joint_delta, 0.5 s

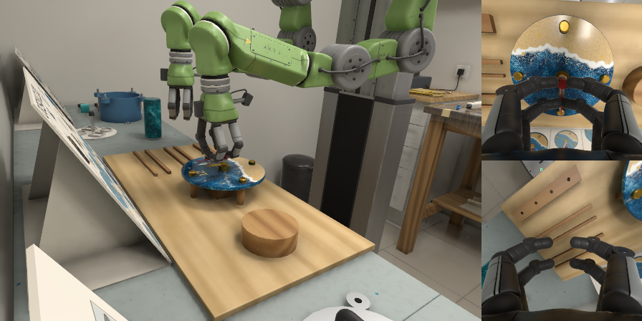R joints -6 -16 71 61 113 156 60, 480 -155 127, 0 0 -100, 51 86 0, 23, tips 19 -19 130, 18 19 131, -18 20 131, -18 -19 131. L joints -15 -6 69 42 57 -142 -20, 498 82 92, -9 1 -100, 1 100 1, 10, tips 19 13 130, 18 -12 130, -18 -7 130, -18 7 130. Torso joints 723. Base. Camera 851 661 340, -54 -76 -35, -83 56 6

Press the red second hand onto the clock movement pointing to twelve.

R500504497497501499501501t500500500i500501500m500500500r500499500 L500507482503489515489490t500487492i500520486m500517488r500482487 B500500500
